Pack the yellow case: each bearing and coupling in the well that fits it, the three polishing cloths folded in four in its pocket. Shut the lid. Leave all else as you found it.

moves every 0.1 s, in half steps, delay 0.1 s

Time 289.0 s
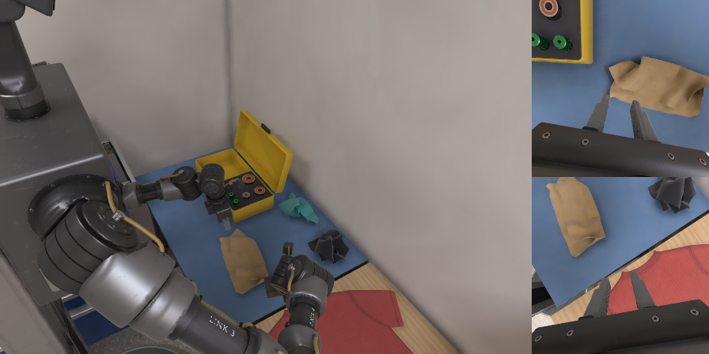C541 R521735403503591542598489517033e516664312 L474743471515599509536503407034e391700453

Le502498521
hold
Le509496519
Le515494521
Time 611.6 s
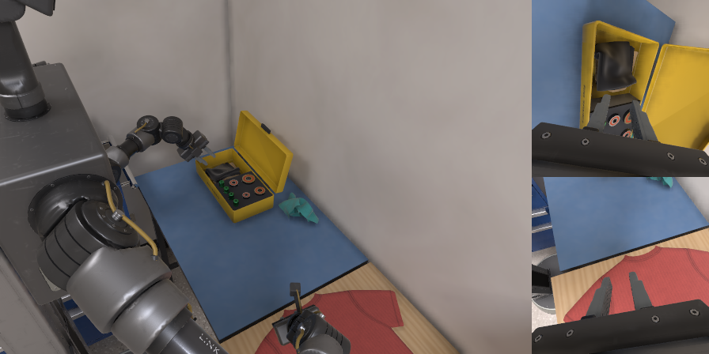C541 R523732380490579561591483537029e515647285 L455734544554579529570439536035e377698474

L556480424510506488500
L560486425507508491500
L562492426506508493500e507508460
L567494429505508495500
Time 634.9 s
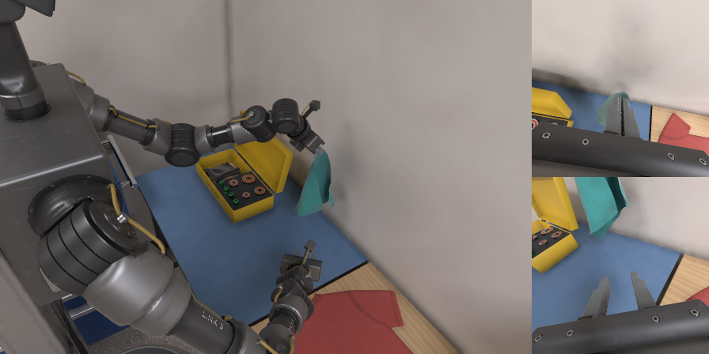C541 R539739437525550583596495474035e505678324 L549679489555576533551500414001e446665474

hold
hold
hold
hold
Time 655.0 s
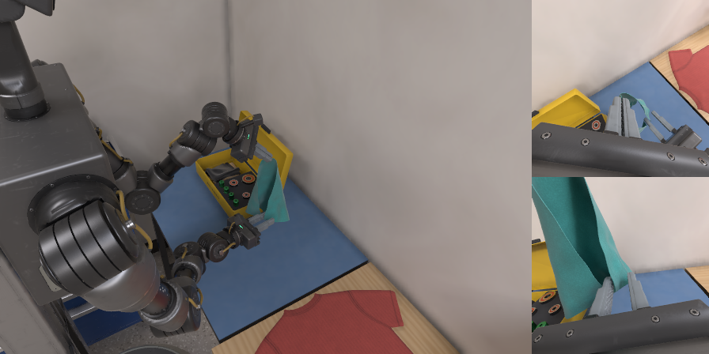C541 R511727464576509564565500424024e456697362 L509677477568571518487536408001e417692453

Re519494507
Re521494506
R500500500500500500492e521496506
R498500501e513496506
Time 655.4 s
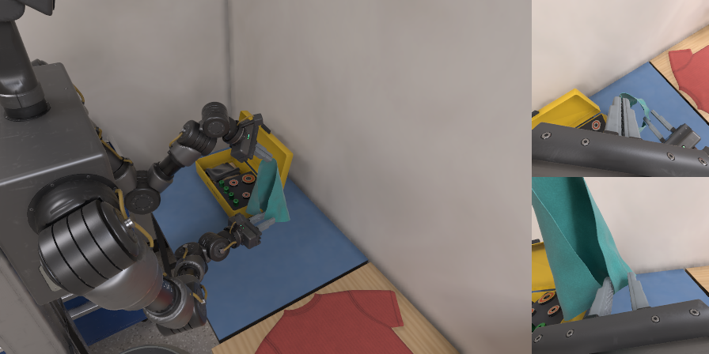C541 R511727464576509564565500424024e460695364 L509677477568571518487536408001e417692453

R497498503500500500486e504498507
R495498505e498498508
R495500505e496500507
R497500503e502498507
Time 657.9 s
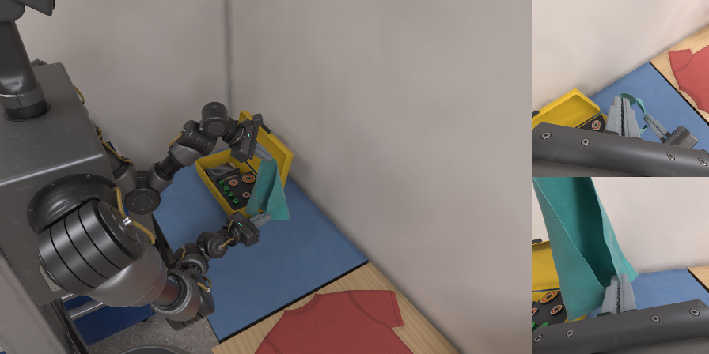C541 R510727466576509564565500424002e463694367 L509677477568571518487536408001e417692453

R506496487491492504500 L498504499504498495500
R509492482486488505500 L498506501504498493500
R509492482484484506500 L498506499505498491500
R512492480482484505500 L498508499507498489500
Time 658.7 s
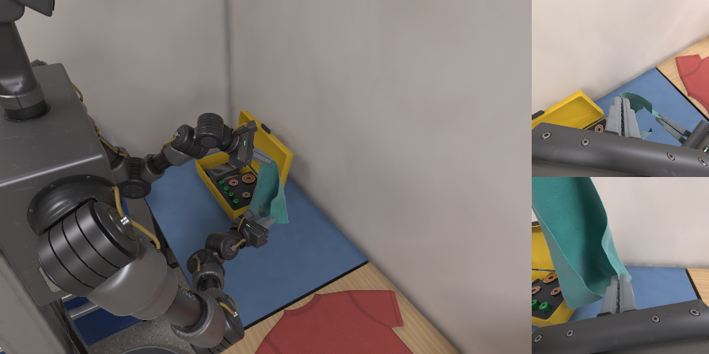C541 R513724460564526572576491435002e481693350 L508680477574562525494543410001e406693472

R510492478482482505500 L499506496505500491500
R510492480482484505500 L502506492505500491500
R510490478482484505500 L497512497505500491500
R510490478481484503500 L494514507500504492500e486446573
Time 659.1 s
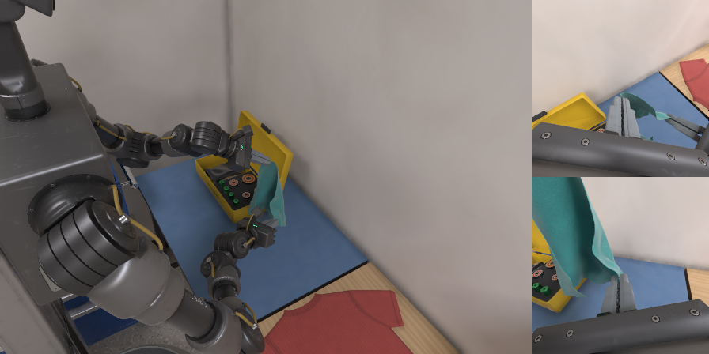C541 R515723455554538575583485447002e493688340 L508681476579555529499547412001e405675505

R512490480481484501500 L493516502493512494500e453532483
R510490480482484499500 L494516492489520493500
R508488479482484499500 L493512496489520493500
R509488482482486497500 L494512498489520493500e464522486
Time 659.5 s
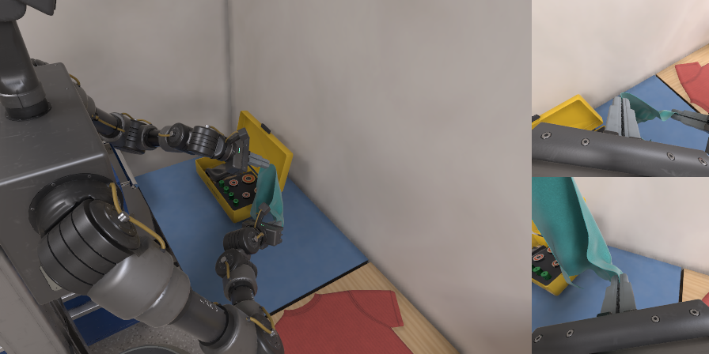C541 R517721451547547575588480457002e500683335 L507684477583552521495544411001e398680501

R511490484482486499500 L498512499488520492500
R511490484482486499500 L498514499487522494500
R509488482482484499500 L494512498487522494500
R508488479482484499500 L493510496488520492500
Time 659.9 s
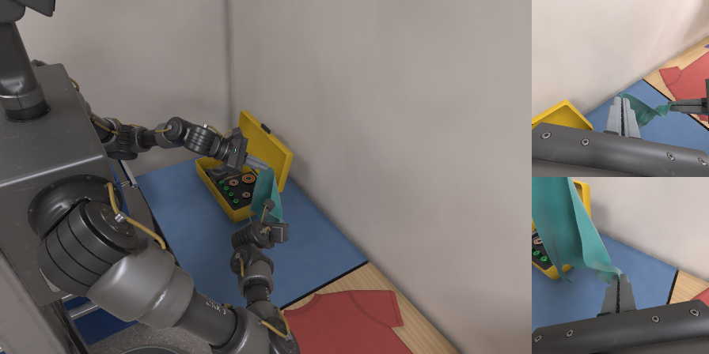C541 R519719448540556572591474469002e507678332 L506686477587549505484537409001e391682501

R510488480482484499500 L493510494488520492500
R510488480480486499500e535462501 L497510497489520493500
R509488482480486499500 L498510499489520495500
R511488482480486499500 L496512499488522492500
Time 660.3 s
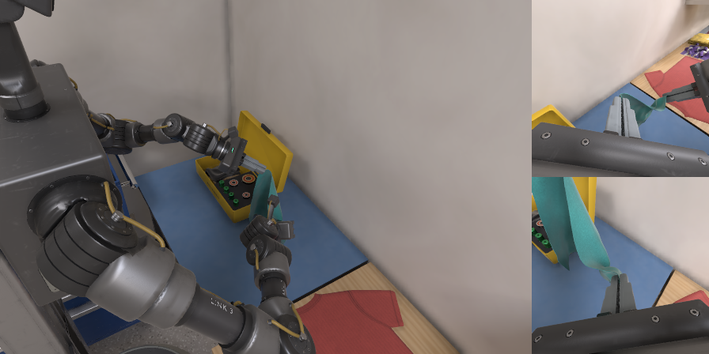C541 R521716444534565568594469483002e513671330 L505688476589544488473531409001e386680505

R511488482482484499500 L494510498488522492500
R509488482482484497500 L495512496489522495500
R509488482482484497500 L495510496491522495500
R509488484482484499500 L497510497492522498500
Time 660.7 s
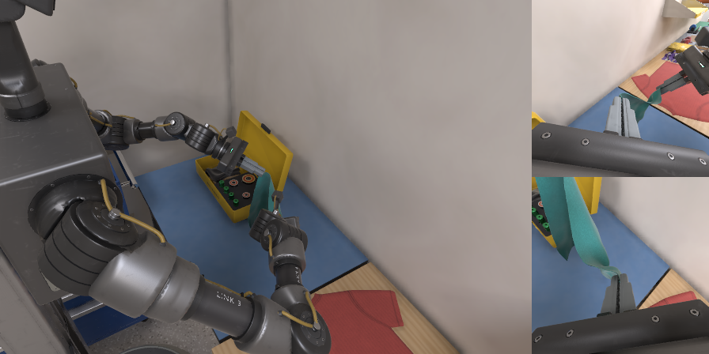C541 R523714440528573563594466496002e519665332 L504691476588539472461525412001e383678507

R508488486482484499500 L497512497494524498500
R508490488482484497500 L497510497496524499500
R508490488483484495500 L495512496496524499500
R506490487482484497500 L495510496496524501500
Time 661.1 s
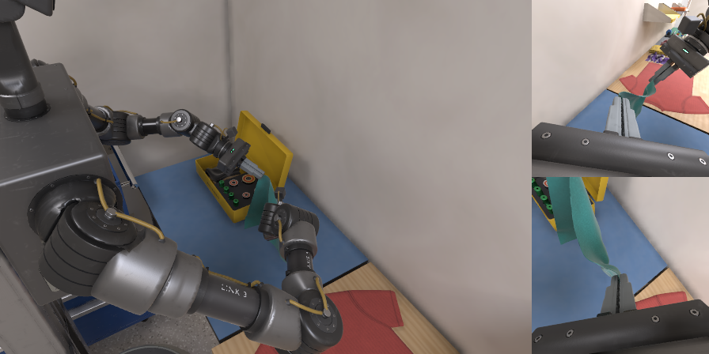C541 R525711437523579556593465511002e523658335 L504693475583536456447522418001e385676510

R506488485482484497500 L495512496496524501500
R508488486482484497500 L496512499496524499500
R510488488482484497500 L495514496496526499500
R508488488484484498500 L495512496496526499500
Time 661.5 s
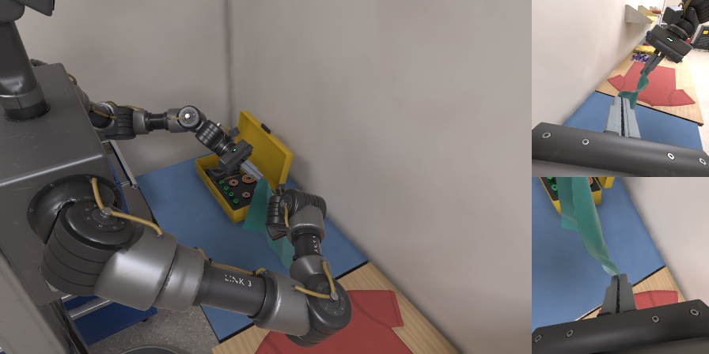C541 R526709434520585549590465525002e527652339 L503696474574534442434520427001e389672513

R508488486484486498500 L496510499496524501500
R508488486485486496500e517458521 L494510498498522501500
R508488488485486496500e519452522 L495510496498522499500
R505490489486488498500e517452519 L495510496498520499500
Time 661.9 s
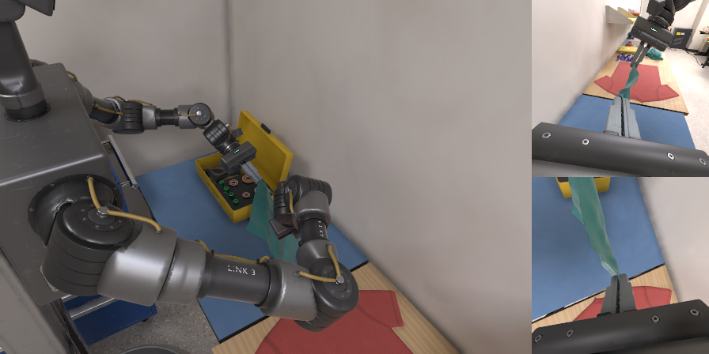C541 R528706431517590540585466540002e531643344 L502698474562532428422518440001e398667515

R505494491488490499500e512462516 L496508499498516501500
R504494493492492500500e509470513 L498504501498512501500
R502496494494494498500e506478508 L498502499498508499500
R501496496496496499500
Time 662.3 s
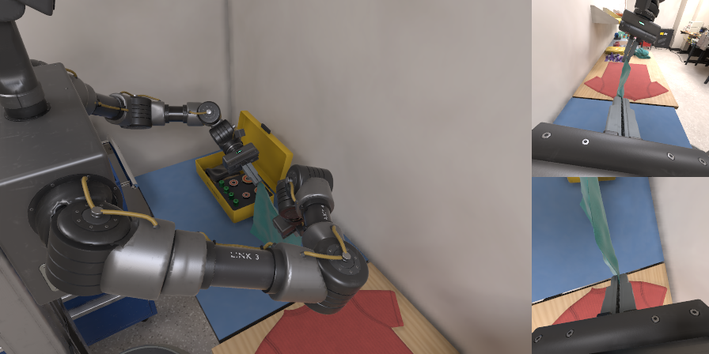C541 R529705429515593535582469547002e533637346 L501699474555531422416517448001e402664516

hold
hold
hold
hold
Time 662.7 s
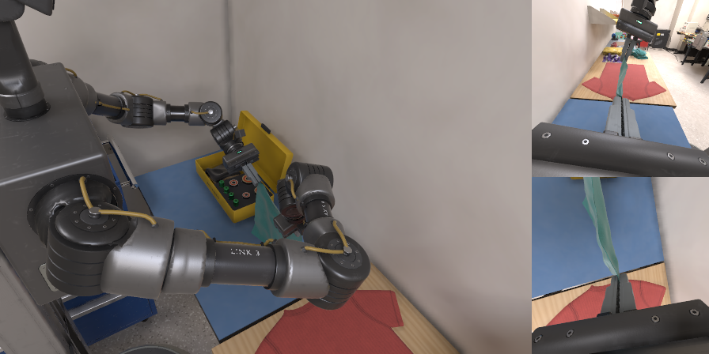C541 R530705429515593533581469549002e533636347 L501700474554530421416517449001e403664516

hold
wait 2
R497512497 L499512498
R496524493502500499500 L497524495501500498500
R495532488503500497500 L494536492503500497500
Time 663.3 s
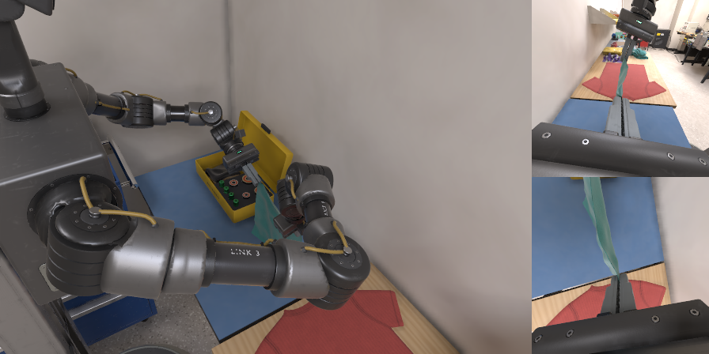C541 R529706428515593533581469549002e533637346 L501701473554530421416517449001e403665515

R494534484504500495500 L490538491504500495500
R486530482504500495500 L481534486506500493500
R477526479504500493500 L475528485508500494500
R468520481504500493500 L469520483508500492500
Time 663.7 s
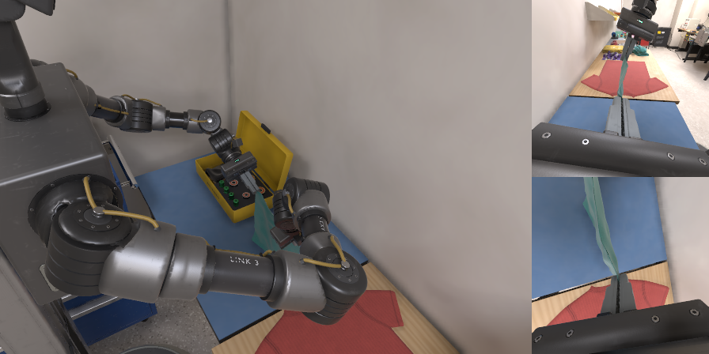C541 R528713425518592536580465548002e531643341 L498708471555531422416523450001e400668513

R466516480504500493500 L468516481508500492500
R468514481504498495500 L466514480508500492500
R468516479504498495500 L466516480508498494500
R466518480504500495500 L467518478508498494500
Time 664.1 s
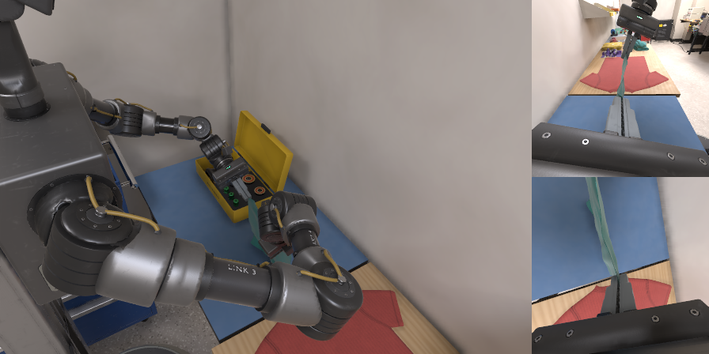C541 R522716422522590538579461547002e530646338 L493711468557532424418529451001e393671513

R466518480 L468518481508498494500
R468518481501500496500 L467518483508500494500
R468520481501500496500e492516490 L468520481505500495500
R470522481 L468522481505498497500
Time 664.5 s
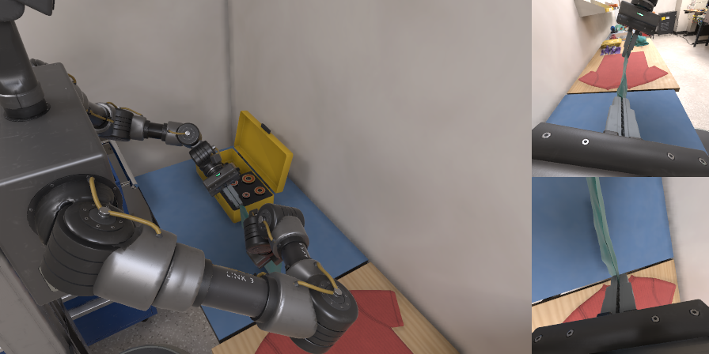C541 R515719418525588539578457547002e528651335 L486715464559534427420535452001e385674512

R470524481 L468524481504498499500
R470524481 L470524481504498501500
R469526483 L470524481504500501500
R469528483 L469526483504498501500
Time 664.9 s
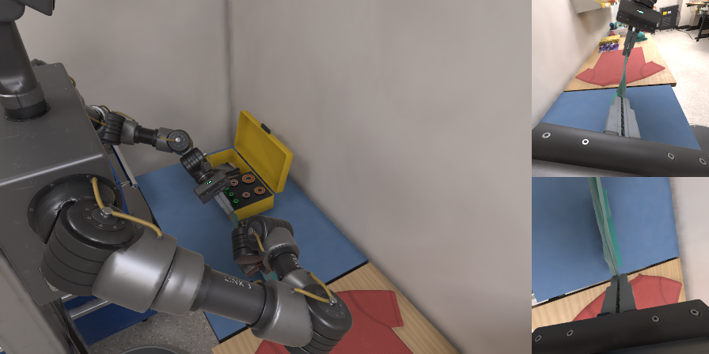C541 R508725413526588540577457546002e525656332 L479721459560536429420537452001e376676510

R469526483 L471526484503498503500
R470526481 L469528483503498505500
R470526481 L472528482503500505500
R472528482 L472528482502500509500
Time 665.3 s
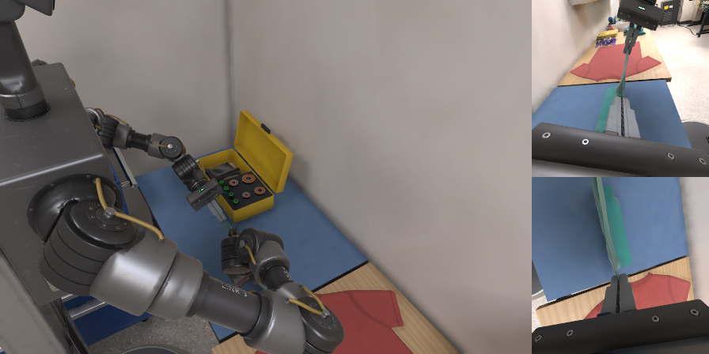C541 R502730410526588540577456546002e522661328 L473726456560539430420536452001e371678508

R472528482499500502500 L472528482499498510500
R471528484499500504500 L469528483499498510500
R471528484499498504500 L469530483499498512500
R469530483496498505500e490512491 L471530484498500514500
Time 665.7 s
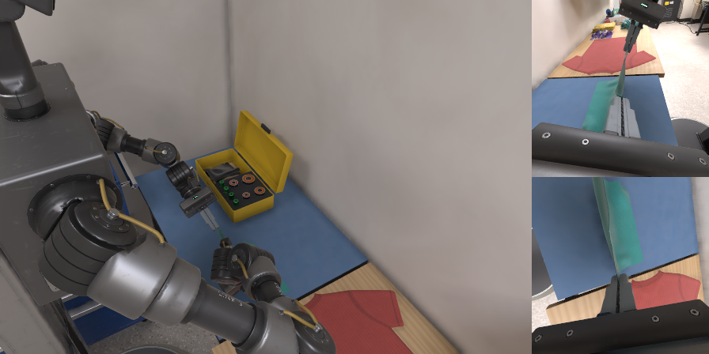C541 R496736406524589539578458547002e518665325 L467732452558543431418531451001e368679506

R473528484496500505500e492510498 L474528482496500515500
R477526487496500507500 L477528485495500517500
R480524488496500507500 L478524488495498517500
R484518489496500505500 L484518491496498513500
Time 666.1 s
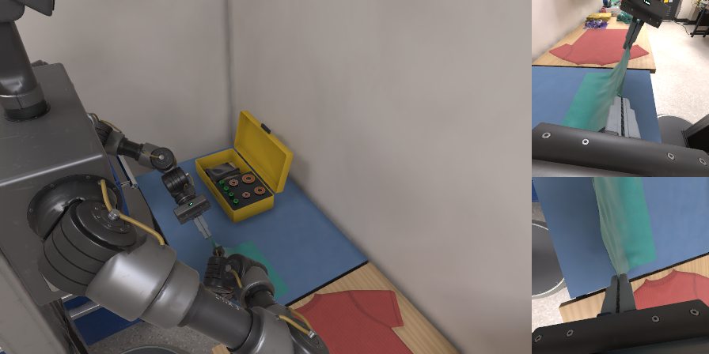C541 R491741404521590537579462548002e517666324 L462737449554547430416521450001e368680505

R486514492497500503500 L486514492497500510500
R491508495 L493508496
R497504497499500502500
L500500500499500502500
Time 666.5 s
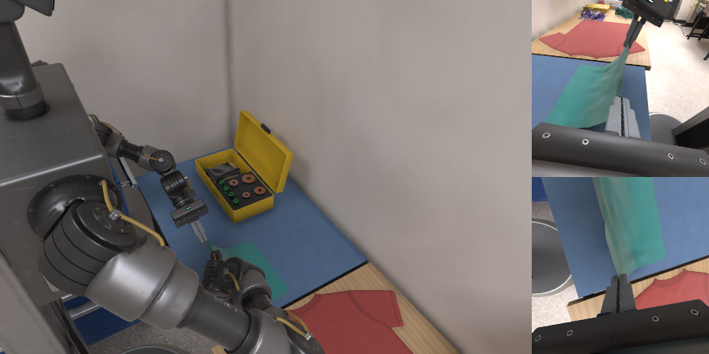C541 R488744402519592535580465548002e516668324 L459740448551549429415514449001e368681504

hold
hold
hold
hold
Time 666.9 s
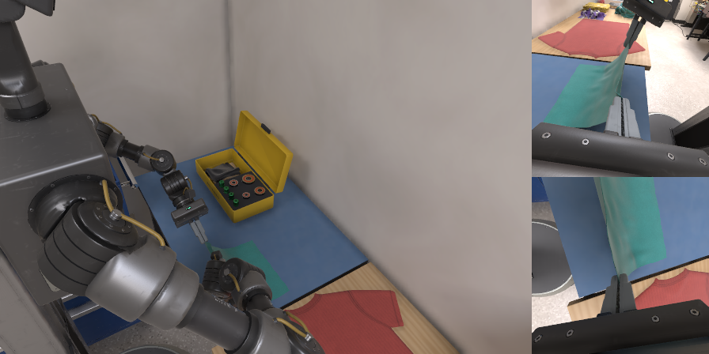C541 R489745402518592535581466548002e516668324 L459740448550549429415514449001e368681504

hold
hold
hold
R505500504 L505502504498496508500
R509502507498500501500 L511504507494494515500
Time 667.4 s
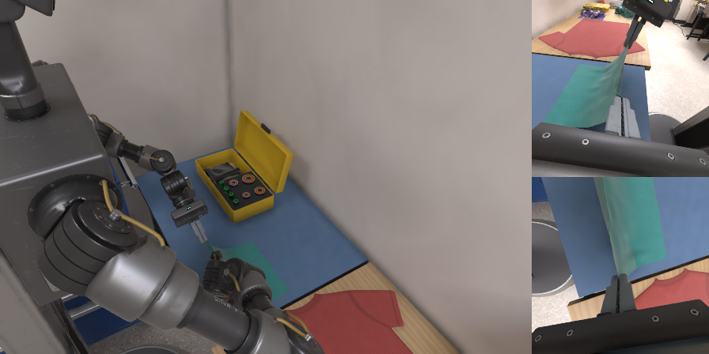C541 R489745402518592535581466548002e516668324 L459740448550549429415513449001e368681504

R512506508497500503500 L514506508490490520500
R514508508497500503500 L516508509489488524500
R516506509497498503500 L516508509489488526500
R514506508499498504500 L516506511489488526500
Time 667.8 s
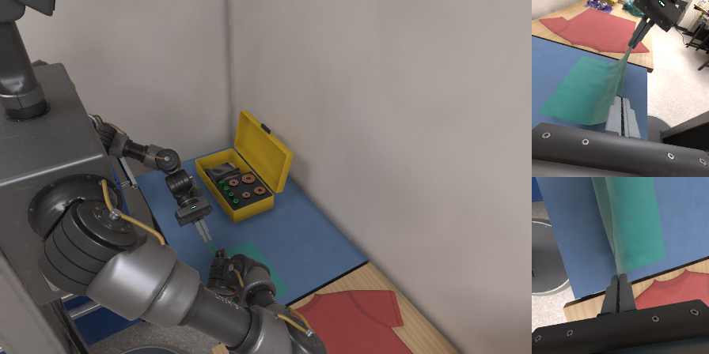C541 R492746404516593534581468549002e517667326 L463742450548552429419495442001e373681504

R514506508499500504500 L516506511489488524500
R514506508497500503500 L518508509489488524500
R514506510497500503500 L516508509489488526500
R514508510497500503500 L516508511491488526500
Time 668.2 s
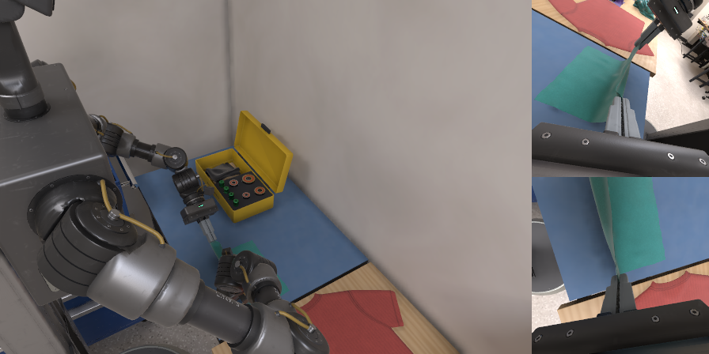C541 R494747406514594532582471550002e517666328 L466743452545555429427476436001e378682503

R516510511499500504500 L518510511493486525500
R518510511499500504500 L518512511496484524500
R518510511498500506500 L520512512496482524500
R516510511496500505500 L520512512496482524500
